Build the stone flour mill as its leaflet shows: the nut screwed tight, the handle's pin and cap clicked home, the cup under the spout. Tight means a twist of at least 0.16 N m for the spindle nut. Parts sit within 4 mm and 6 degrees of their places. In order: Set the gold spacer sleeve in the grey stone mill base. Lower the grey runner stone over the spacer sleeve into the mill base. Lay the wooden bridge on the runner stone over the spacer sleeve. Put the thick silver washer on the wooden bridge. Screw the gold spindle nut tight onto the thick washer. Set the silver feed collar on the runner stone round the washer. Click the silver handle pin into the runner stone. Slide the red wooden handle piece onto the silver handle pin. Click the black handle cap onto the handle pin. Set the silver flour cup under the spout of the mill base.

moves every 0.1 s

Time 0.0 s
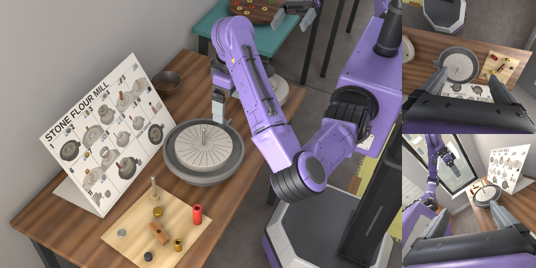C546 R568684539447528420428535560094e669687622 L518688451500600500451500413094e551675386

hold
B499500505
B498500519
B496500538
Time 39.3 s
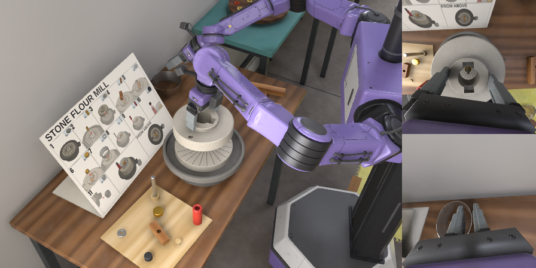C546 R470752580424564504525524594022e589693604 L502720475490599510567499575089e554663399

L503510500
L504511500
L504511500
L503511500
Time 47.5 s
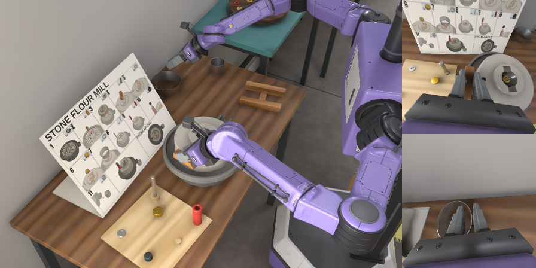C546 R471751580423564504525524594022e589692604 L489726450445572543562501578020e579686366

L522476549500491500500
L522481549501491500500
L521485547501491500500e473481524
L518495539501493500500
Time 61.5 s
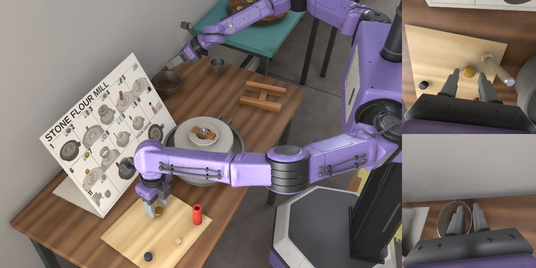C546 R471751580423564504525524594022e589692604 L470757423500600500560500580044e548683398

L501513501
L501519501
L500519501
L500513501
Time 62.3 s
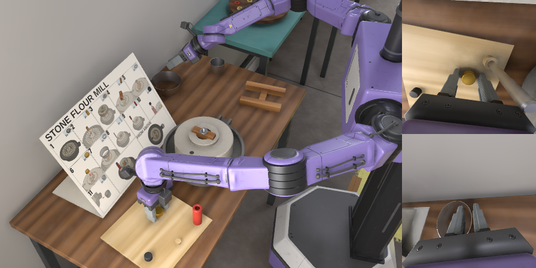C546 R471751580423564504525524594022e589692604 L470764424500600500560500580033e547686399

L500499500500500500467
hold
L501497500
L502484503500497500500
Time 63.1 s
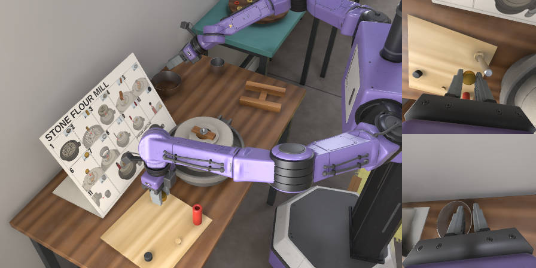C546 R471751580423564504525524594022e589692604 L474750429499600500545500589028e550680397

L519462529500477499500
L521465532500477499500
L522468534500478500500
L523470535500478500500e504488501
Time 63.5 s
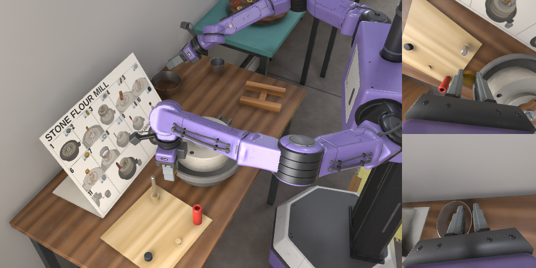C546 R471751580423564504525524594022e589692604 L481737441500600500518500598028e552672396

L523471536500477500500
L524473537500477499500
L525475538500477499500
L526477539500478500500
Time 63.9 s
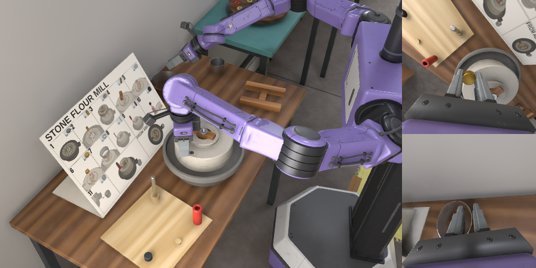C546 R471751580423564504525524594022e589693604 L490727454500600500489500599028e553668398

L526479539500478500500
L526482540500478500500
L526488539500478499500
L523498534500481500500
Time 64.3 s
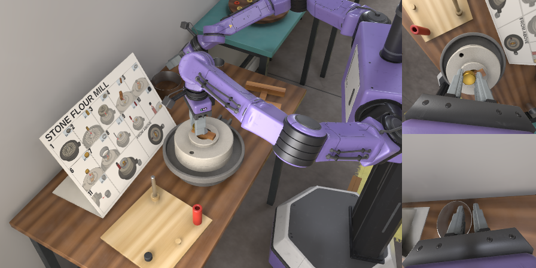C546 R471751580423564504525524594022e589693604 L500722469500600500462500592028e552664402

L518506527500485500500
L510508516
L504505507501496500500
L501501501501499500500
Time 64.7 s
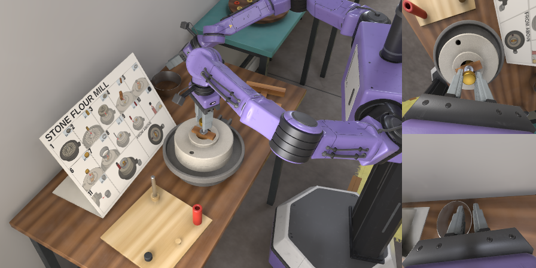C546 R471751580423564504525524594022e589693604 L503724474500600500452500588028e551665405

hold
hold
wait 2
L499505499
L499511499
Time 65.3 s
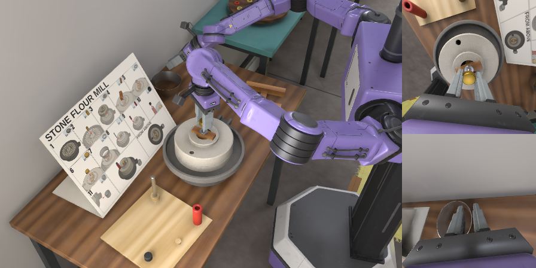C546 R471751580423564504525524594022e589693604 L503724474500600500452500588028e551665405

L500514499
L500513500
hold
L500503500
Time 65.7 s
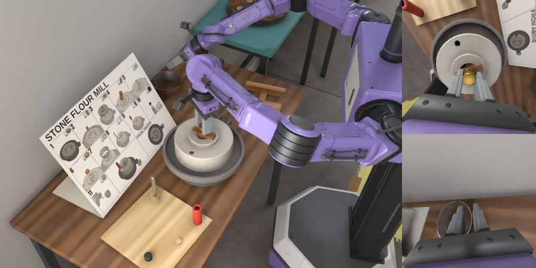C546 R471751580423564504525524594022e589693604 L503729474500600500452500588028e550667404

hold
hold
L500501500500522500500
L500501500500543500500
L500501500500558500500
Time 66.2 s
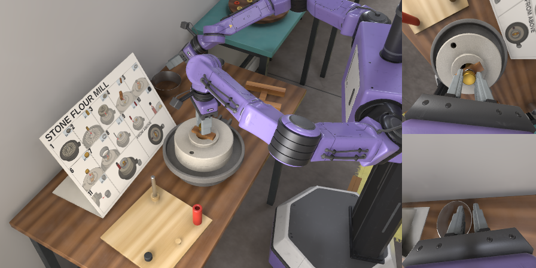C546 R471751580423564504525524594022e589693604 L503729474500600500474500596028e550666405

L500501500500562500500
L500501500500562500500
L500501500500562500500
L500501500500561500500
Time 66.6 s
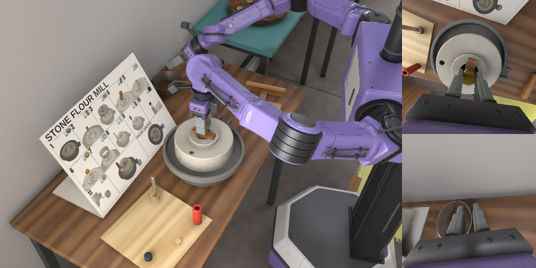C546 R471751580423564504525524594022e589693604 L503729474500600500549500587028e551665405

L500501500500562500500
L500501499500562500500
L500501499500562500500
L500501499500561499500
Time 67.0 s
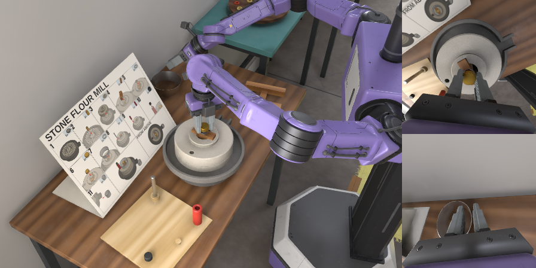C546 R471751580423564504525524594022e589693604 L503729474500600500596500527028e551665405

L499501499500561499500
L499501499500562499500
L499501499500562499500
L499501499500562499500
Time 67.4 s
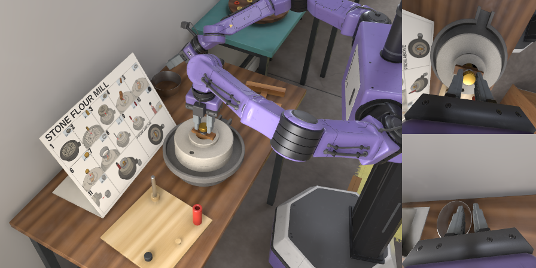C546 R471751580423564504525524594022e589693604 L504729474500600500588500452028e551664406

L499501499500561499500
L499501499500562500500
L498501499500562500500
L498501499500562500500
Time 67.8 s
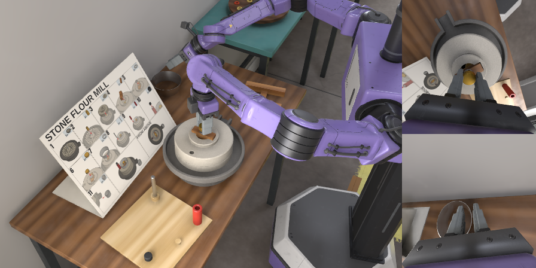C546 R471751580423564504525524594022e589693604 L504729474500600500528500404028e551663406

L498501500500558500500
L498501500500540500500
hold
L498501500500505500500
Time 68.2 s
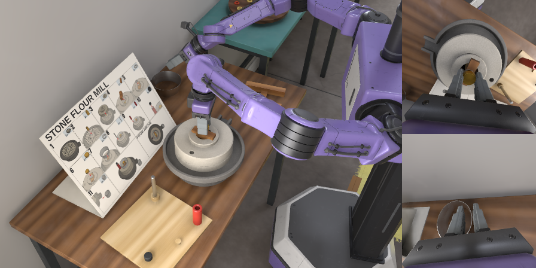C546 R471751580423564504525524594022e589693604 L504729474500600500475500403028e551663406

hold
hold
L498501500500500500510
L498501500500500500509
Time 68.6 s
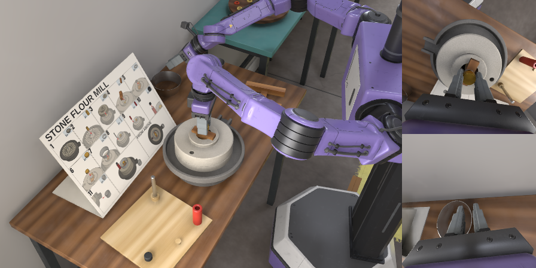C546 R471751580423564504525524594022e589693604 L504729474500600500474500404036e551663406

hold
hold
L501499500500496500500
L501499500500477500500
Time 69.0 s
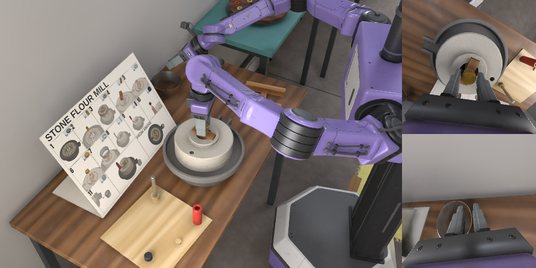C546 R471751580423564504525524594022e589693604 L503729474500600500475500403037e551663406

L500500500500455500500
L500500500500440500500
L500500500500436500500
L500500500500435500500
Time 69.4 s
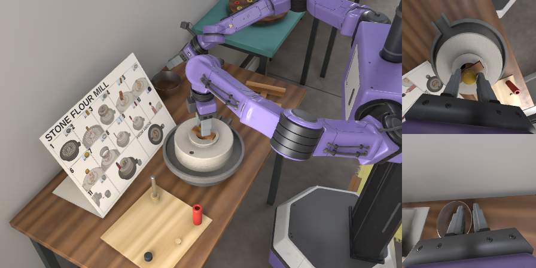C546 R471751580423564504525524594022e589693604 L503729474500600500538500408037e551664406

L500500500499435500500
L500500500499435500500
L500500500499436500500
L500500500500436501500
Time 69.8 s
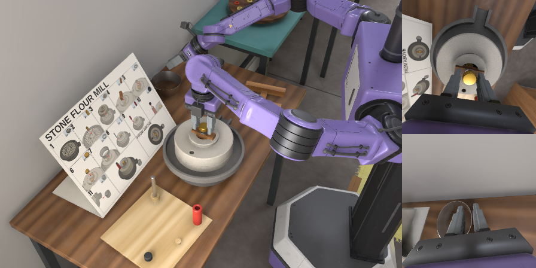C546 R471751580423564504525524594022e589693604 L503729474501600500594499465037e551664406

L500500500500435501500
L501500500500435500500
L501500500500435500500e498505498
L500500500500435500500
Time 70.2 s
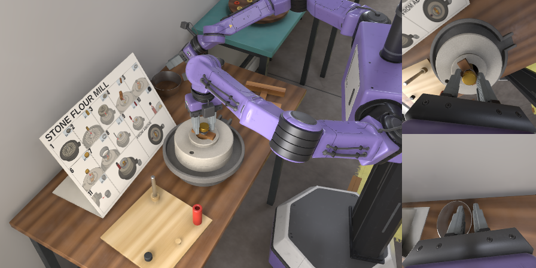C546 R471751580423564504525524594022e589693604 L503729474500600500590500544037e551665405

L500500500499435500500
L500500499499435500500
L500500500499435500500
L500500500500436500500
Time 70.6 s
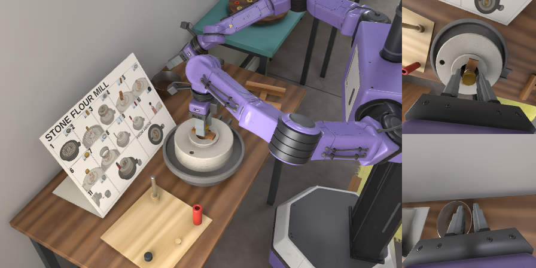C546 R471751580423564504525524594022e589692604 L503729474500600500529500596037e550666405

L500500500500436500500
L500500500500435500500
L500500500499435500500
L500500500499435500500
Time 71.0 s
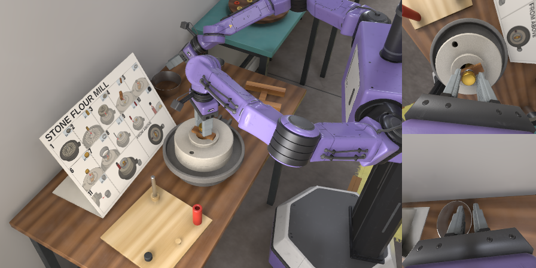C546 R471751580423564504525524594022e589692604 L503729474500600500450500586037e550667405

L500500500499435500500
L501500500500435500500
L501500500500435500500
L500500500499436500500
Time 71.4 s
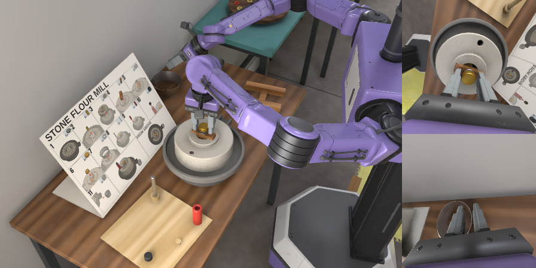C546 R471751580423564504525524594022e589692604 L503729474500600500405500532037e550668404

L500499500499436500500
L500499500499435500500
L500500500500439500500
L500500500500458500500
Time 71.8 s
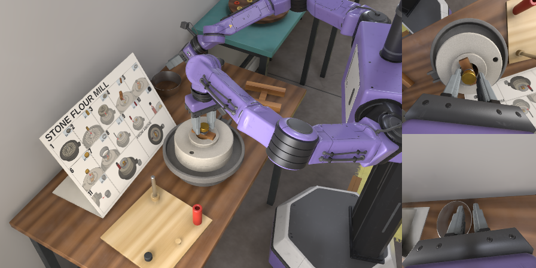C546 R471751580423564504525524594022e589692604 L503729474500600500417500445037e549669404

L500500500500479500500
hold
L501500500500500500462
hold
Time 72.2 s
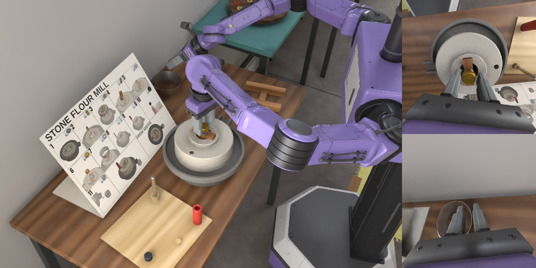C546 R471751580423564504525524594022e589692604 L503729474500600500428500431029e549669404

hold
L500500499500500500500
L500500499500504500500
L500500499500523500500
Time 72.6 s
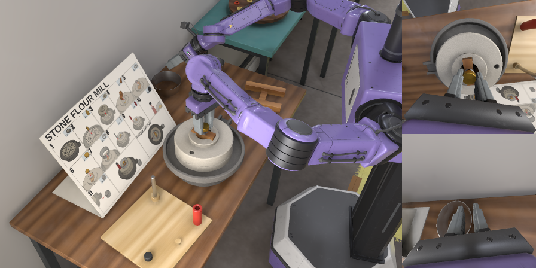C546 R471751580423564504525524594022e589692604 L503729474500600500425500433029e549669404

L500500499500544500500
L500500499500559500500
L500500499501564500500
L499500499501565500500
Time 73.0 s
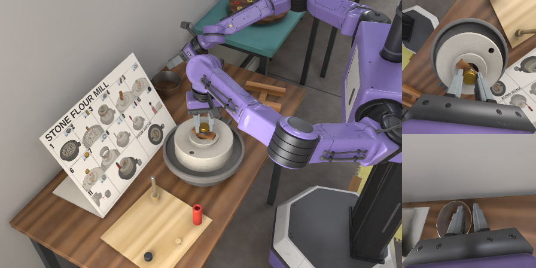C546 R471751580423564504525524594022e589692604 L503729474500600500400500498029e550668404

L499500499501566500500
L499500499500566500500
L499500499500566500500
L499500499500565500500
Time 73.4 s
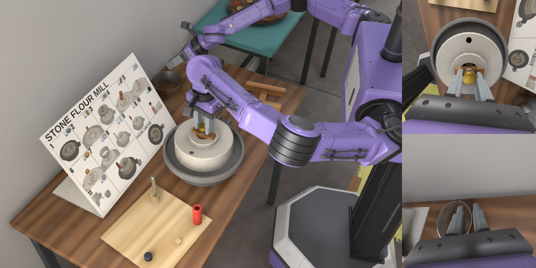C546 R471751580423564504525524594022e589692604 L504729474500600500431500572029e550667405

L499500499500565500500
L498500499500566500500
L498500499501566500500
L498500500501566500500
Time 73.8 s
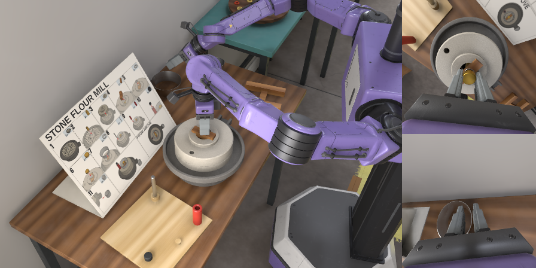C546 R471751580423564504525524594022e589692604 L504729474501600500505500600029e550666405

L498500500501565501500
L498500500501565501500
L498500500501566501500
L499500500501566500500
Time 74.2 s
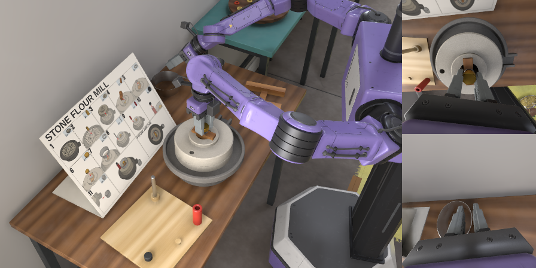C546 R471751580423564504525524594022e589692604 L504729474500600500577500564029e551665405

L499500500501566500500
L499500500501566500500
L499500501501565500500
L499500501501565500500
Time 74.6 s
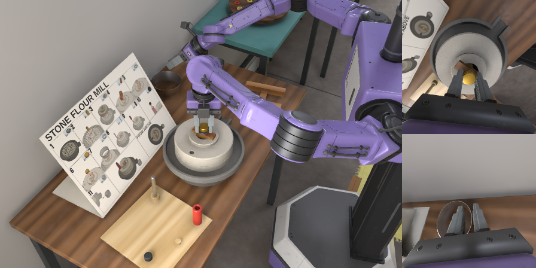C546 R471751580423564504525524594022e589692604 L503729474500600500599500488029e551664405

L499500501500565500500
L499500501500566500500
L499500501500566500500
L500500500500566500500
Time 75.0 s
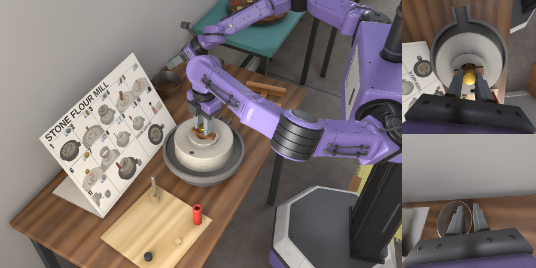C546 R471751580423564504525524594022e589692604 L503729474500600500559500419029e551664406

L500500500500566500500
L500500500500565499500
L500500500500561499500
L500500500500542500500
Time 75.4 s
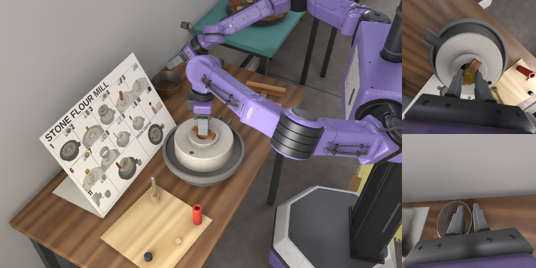C546 R471751580423564504525524594022e589692604 L503730474500600500484500401029e551663406

L500500500500521500500
hold
hold
hold
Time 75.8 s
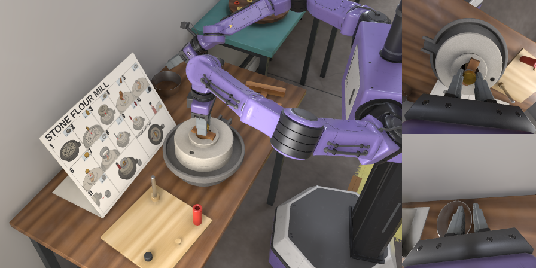C546 R471751580423564504525524594022e589692604 L503730474500600500473500404029e551663406

L500500500500500500510
L500500500500500500509
L500500500500496500500
L500500500500477500500
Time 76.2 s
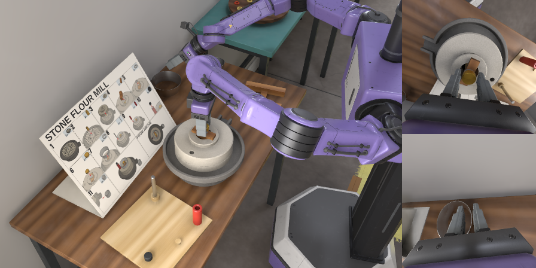C546 R471751580423564504525524594022e589692604 L503730474500600500477500403038e551663406

L500500500500455500500
L500500500500441500500
L500500500500436500500
L500499500500435500500
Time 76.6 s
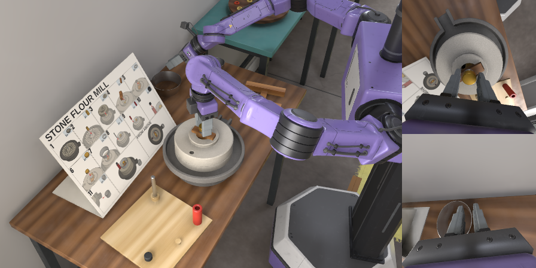C546 R471751580423564504525524594022e589692604 L503730474500600500547500412038e551663406

L500499500500435500500
L500500500500435500500
L500500500500435500500
L500500500499435500500e499505498
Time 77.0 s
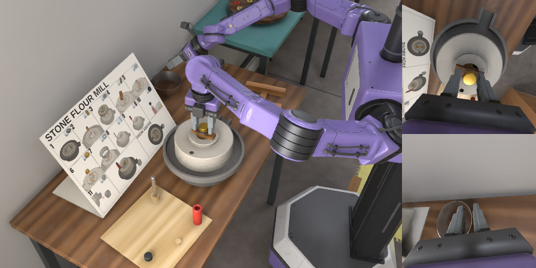C546 R471751580423564504525524594022e589692604 L503729474500600500597500474038e551664406

L501500500499436500500
L501500500499436500500
L500500500500435501500
L500500500500435501500
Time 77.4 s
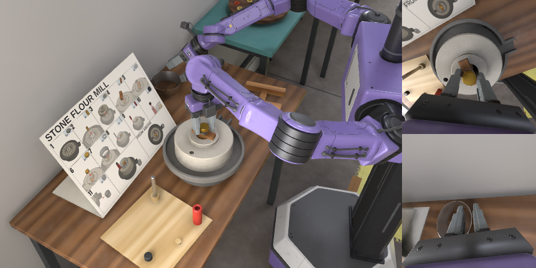C546 R471751580423564504525524594022e589693604 L503730474500600500585500553038e551665405

L500500500500435500500
L500500500500435500500
L500500500499435500500
L500500500499435500500
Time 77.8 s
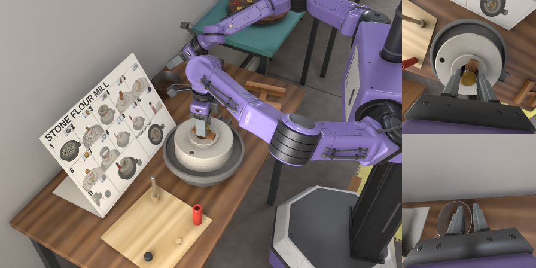C546 R471751580423564504525524594022e589693604 L503730474500600500519500598038e550666405

L501500500500435500500
L500500500500435500500
L500500499500436500500
L500500499499436500500
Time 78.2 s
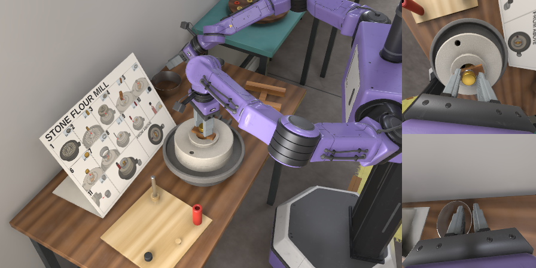C546 R471751580423564504525524594022e589693604 L503730474500600500442500581038e550667405

L500500500499435500500
L500500501500435500500
L500500500500435500500
L500500499500435500500
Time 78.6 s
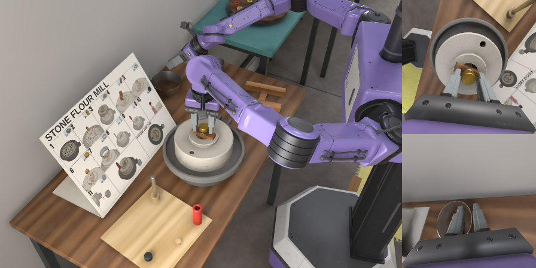C546 R471751580423564504525524594022e589693604 L503730474500600500401500512038e550668404

L501499499499435500500
L501499500500435500500
L500500501500439500500
L500500500500458500500
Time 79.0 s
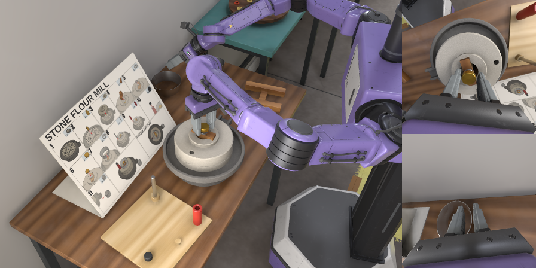C546 R471751580423564504525524594022e589693604 L503729474500600500421500438038e550669404

hold
hold
L500500500500499500462
L500500500500500500500
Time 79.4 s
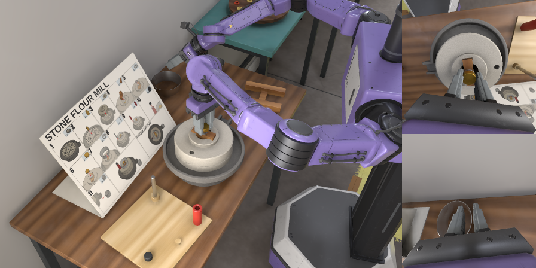C546 R471751580423564504525524594022e589693604 L503729474500600500428500431029e549669404

hold
hold
L499500500500504500500
L499500500500523500500
L499500500500545500500
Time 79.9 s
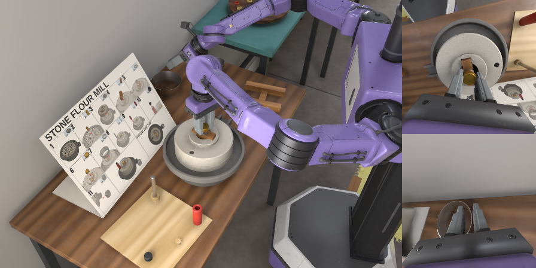C546 R471751580423564504525524594022e589693604 L503729474500600500418500443029e549669404

L499500500500559500500
L499500500500564500500
L499500500501566500500
L499500500501566500500
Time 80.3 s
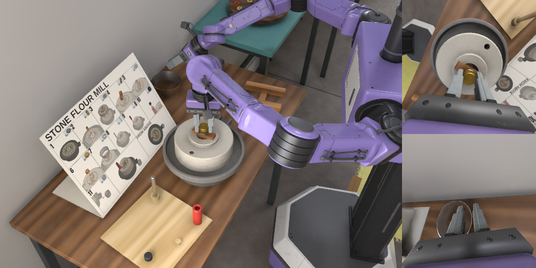C546 R471751580423564504525524594022e589693604 L504730474500600500402500519029e550668404

L499500500501566500500
L499500500500566500500
L499500500500566500500
L499500500500566500500
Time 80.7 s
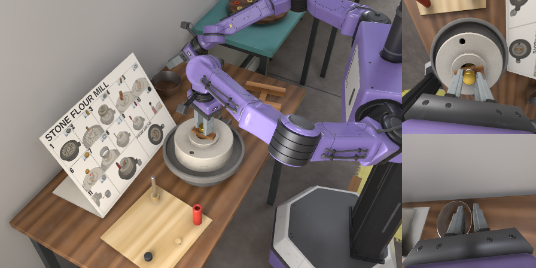C546 R471751580423564504525524594022e589693604 L504730474500600500447500585029e550667405

L499500500501565500500
L499500500501565500500
L499500500501565500500
L499500500501566500500
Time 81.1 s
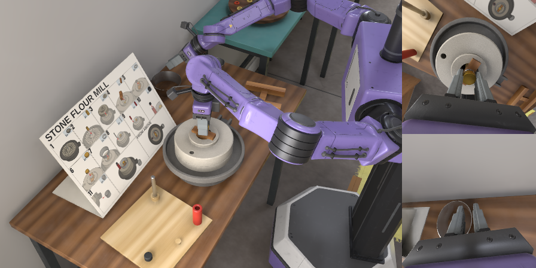C546 R471751580423564504525524594022e589693604 L504730474501600500526500597029e550666405

L499500500501566500500
L499500500501565500500
L499500500501565500500
L499500500501565500500
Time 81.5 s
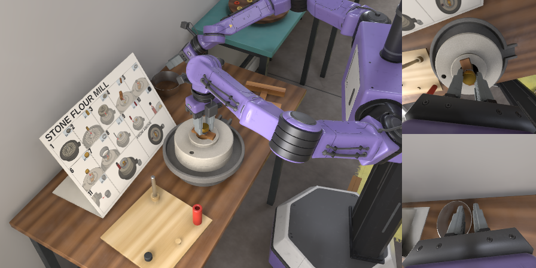C546 R471751580423564504525524594022e589693604 L504730474500600500588500547029e551665406

L499500500501565500500
L499500500501565500500
L499500500501566500500
L499500500500566500500
